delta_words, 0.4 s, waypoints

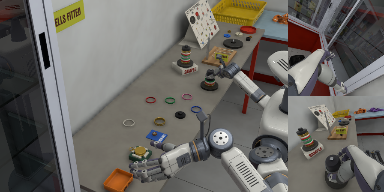R 402 1042 1834, -60 69 39, 53 -1 85, 36, tips 17 12 124, 15 82 126, 6 44 65, -10 42 58, -21 41 53. L -4 695 754, -82 32 47, 50 0 87, 96, tips 15 12 123, 21 -106 124, 4 -106 125, -13 -107 122, -28 -104 102. Base. Camera 1127, 0 54 84, 100 1 0

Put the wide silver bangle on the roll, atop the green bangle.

R down 18 close 1t500499500i500501500m500500500r500500500l501500500 L right 0 B500500500
